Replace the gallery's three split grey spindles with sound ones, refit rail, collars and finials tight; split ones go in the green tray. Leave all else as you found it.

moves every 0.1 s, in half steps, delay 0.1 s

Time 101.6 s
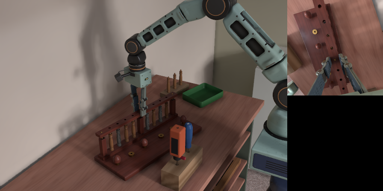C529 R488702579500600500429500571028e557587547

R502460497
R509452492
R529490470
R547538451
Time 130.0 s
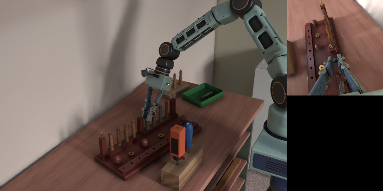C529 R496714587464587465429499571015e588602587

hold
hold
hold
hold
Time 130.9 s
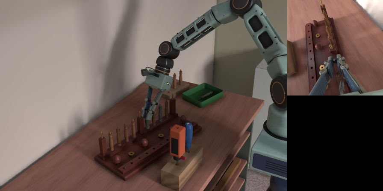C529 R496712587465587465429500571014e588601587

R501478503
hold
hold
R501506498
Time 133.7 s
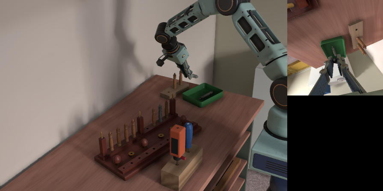C529 R545698650542583537434500575014e573594573

R540558554519500479500
R522564529512500488500
R509568512506498494500
R502568501
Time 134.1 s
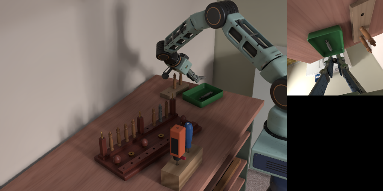C529 R553710660554571546435500576014e565606578

R500564500
R502556501
R500546500
R499534497
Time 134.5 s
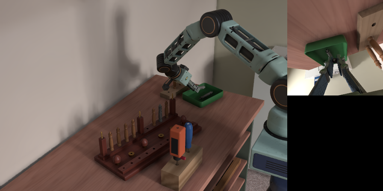C529 R553724660554570547434500575014e561615580

R499530497
R500528500
R499518502
hold
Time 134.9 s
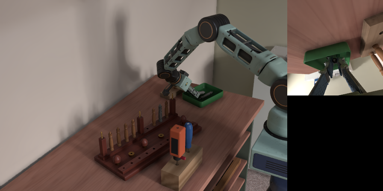C529 R553730660553571547434500575014e560619581

hold
hold
R501500498500500500510
R500500500500500500506
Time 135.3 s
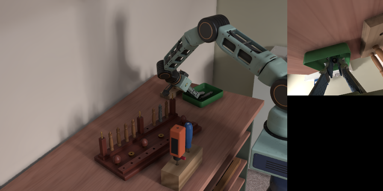C529 R553730660553571547434500575014e559620581

hold
hold
hold
hold
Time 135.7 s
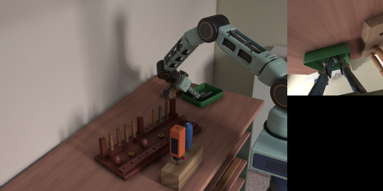C529 R553730660553571547434500575020e559620581

hold
hold
hold
R500472500
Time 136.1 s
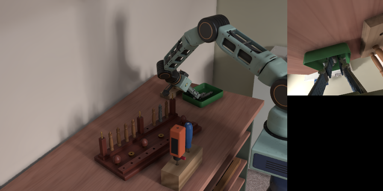C529 R553730660553571547434500575020e559620581

R499444502499504502500
R492424507492516509500
R484424516486530520511
R477442524482542531500
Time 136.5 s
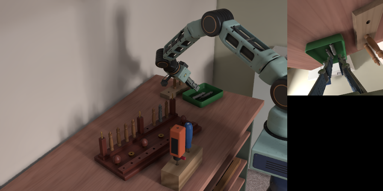C529 R551718661553575540440500580020e562614581

R473466526481550537500
R471480527481552540500
R472480516485562549500
R474476508492574562500
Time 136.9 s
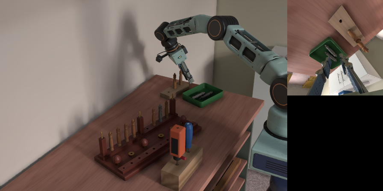C529 R545710666538592511475499597031e569623589

R463470524500578567500
R446468552510578566500
R441474565513570556500
R452478562514554543500e541486510
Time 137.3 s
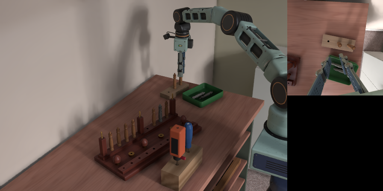C529 R536703674493600504532499595031e583621595

R471490541511532525500
R489498515
hold
hold
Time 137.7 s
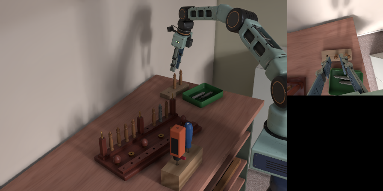C529 R531701681480597512550500586031e588620597

hold
hold
R499520502
R499540502
R499546502
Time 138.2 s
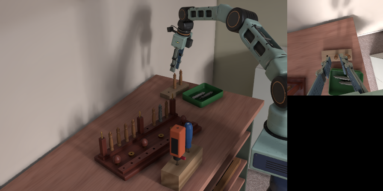C529 R531702681479597512550500586031e588620597

R500538500
R500530500
R500526500
R500514500
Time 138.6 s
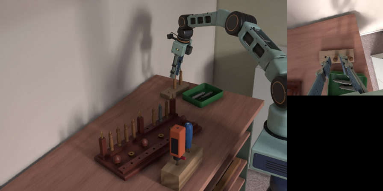C529 R531711681480597512550500587031e588624598

hold
hold
R500500500500500500476
hold
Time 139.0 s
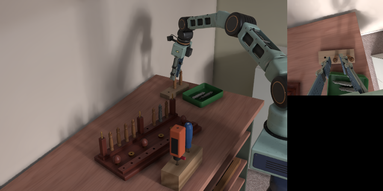C529 R531713681480597512550500587031e588624598

hold
hold
hold
hold
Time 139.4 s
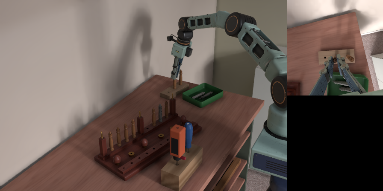C529 R531713681480597512550500587014e587625598

hold
hold
R500492500
R500482500
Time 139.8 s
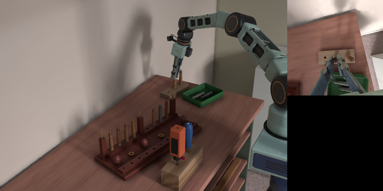C529 R531713681480597512550500587013e587625598

R500470500500502500500
R500466500500510500500
R501468498500538500500
R499474497500566500500
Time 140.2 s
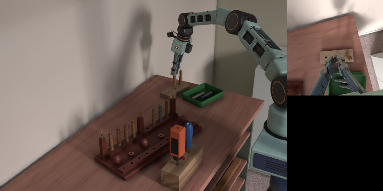C529 R531707681480597513553500585013e587621597

R499480497500582500500
R499484497501590498500
R501484498501592498500
R499482497500590500500
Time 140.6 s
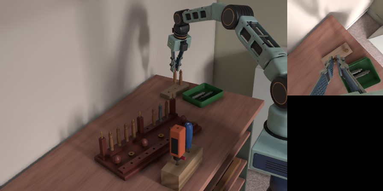C529 R531703680490597522591500542013e581614592

R499486497500576500500
R500492500501554498500
R500496500500530500500
hold
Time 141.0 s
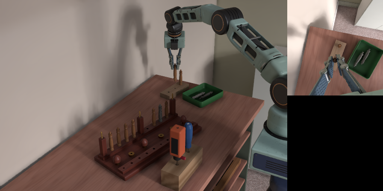C529 R530699680504597524599500487013e572617588

hold
R490500478500504500500
R476498454500510500500
R463496428500514500500
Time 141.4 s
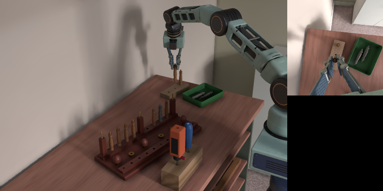C529 R530700678504597523598500481013e571616588

R457496410500518500500e477446452
R451496402501520498500e475452448
R451496402498520499500e470462448
R452498403498520499500e468468447
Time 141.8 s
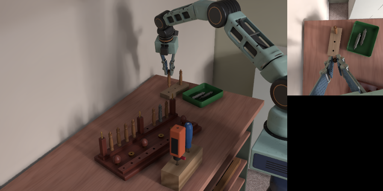C529 R520699660507597524595500469013e566604577

R452498400498520499500
R452496400498520499500
R451496402498520499500
R452498403498520499500
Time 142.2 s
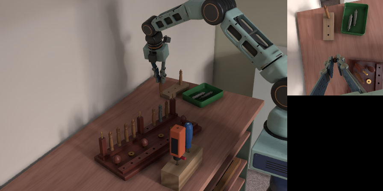C529 R510698638511597522589500455013e559597565

R452496403500518500500
R451496402500518500500
R452496403500520500500
R452498403498520499500
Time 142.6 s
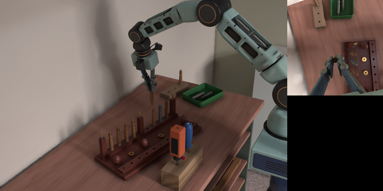C529 R499697616514597520581500442013e553595553

R453498406498520499500
R463498425500516500500
R473498447499510502500
R487498474499506502500
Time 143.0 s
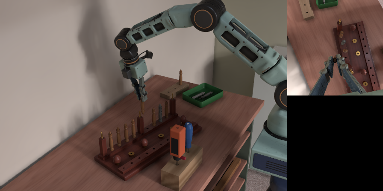C529 R489697597517597518572500431013e548595544

R496500491
hold
hold
R511512490
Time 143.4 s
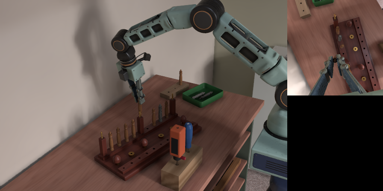C529 R488697593517597517570500429013e547595542

R522524478
R529530470e512482491
R529530470
R519528479
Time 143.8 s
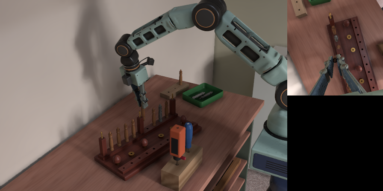C529 R492701589517597517571500429013e549593540

R510522487
R505518496
R503516499
R500512500
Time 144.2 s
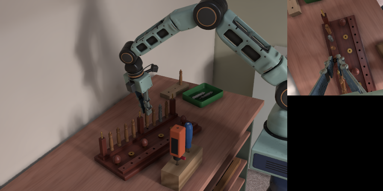C529 R495706586517597517570500429013e549592539

R500510500
R500508500
R500510500
hold
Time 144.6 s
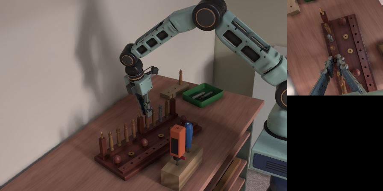C529 R495708586517597517570500429013e548593540

hold
hold
R500512500
R500516500
R500520500
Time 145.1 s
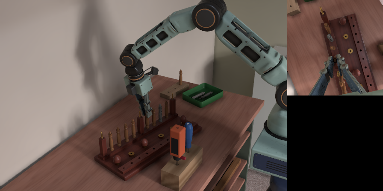C529 R495709586517597517570500429013e548593540

R502526501
R502530501
R502528501
R502528501
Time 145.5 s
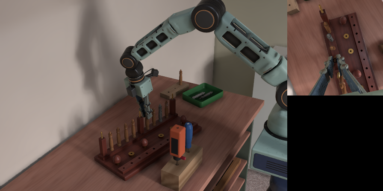C529 R495711586517597517571501429013e547594540

R502528501498500499500
hold
hold
R500514500
R500504500498500499514
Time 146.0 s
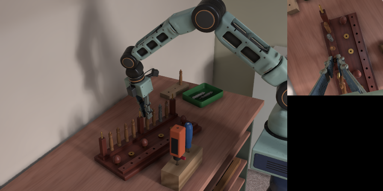C529 R495711586516597517571501429013e547594540

R500502500
hold
hold
R500498500
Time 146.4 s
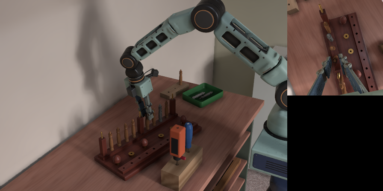C529 R495711586517597517571500429027e547594540

hold
hold
hold
R500476500
R502452501501494498503
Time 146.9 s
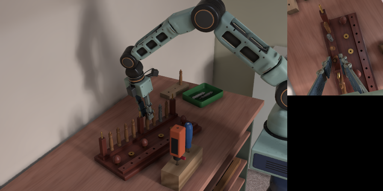C529 R495711586517597517571500429027e548594540

R507448508504464498500
R511460513505432496500
R514478515506412497500
R517492519508402498500
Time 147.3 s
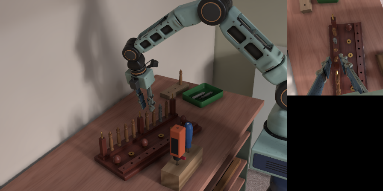C529 R496701588513596523587500450030e553587538

R515498518508402498500e557458513
R515498518509400501500
R516498516508402502500
R514498515507402504500
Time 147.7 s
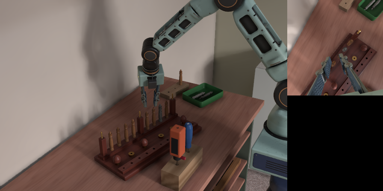C529 R499700592492594532597500523030e566577540

R513498514505414503500
R511498513504424505500
R510498511502428504500
R512498512501430505500e574514580
